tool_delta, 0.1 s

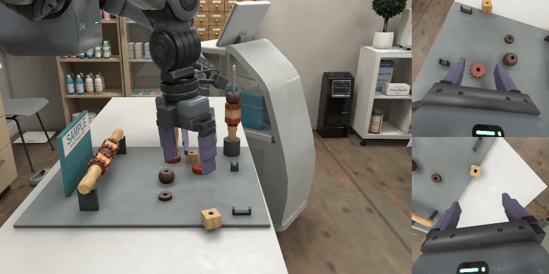R -33 291 635, 9 100 0, 72 -7 -69, 94. L -16 401 943, 8 66 -75, -100 0 -10, 66. Camera 476, 0 36 93, 100 0 0

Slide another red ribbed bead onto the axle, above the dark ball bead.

R500500500 L497500504
